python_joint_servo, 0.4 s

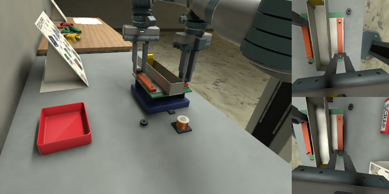R joints 101 23 -101 92 -80 83 -26, 634 -80 912, 0 0 -100, 100 6 0, 24. L joints 91 20 -85 118 93 -94 29, 472 15 913, 0 0 -100, -94 -35 0, 25. Torso joints 619. Base. Camera 736 569 1175, -18 -84 -51, -98 17 7
right.servo_j([1.770, 0.397, -1.768, 1.599, -1.391, 1.449, -0.461])
right.gripper.move(0.024)
left.servo_j([1.592, 0.342, -1.482, 2.061, 1.625, -1.644, 0.510])
left.gripper.move(0.025)
torso.move(0.619)
base.move(0.000, 0.000, 0.000)

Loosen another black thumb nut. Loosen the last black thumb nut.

right.servo_j([1.735, 0.402, -1.713, 1.597, -1.423, 1.489, -1.561])
right.gripper.move(0.014)
left.servo_j([1.614, 0.341, -1.505, 2.058, 1.638, -1.625, 1.617])
left.gripper.move(0.014)
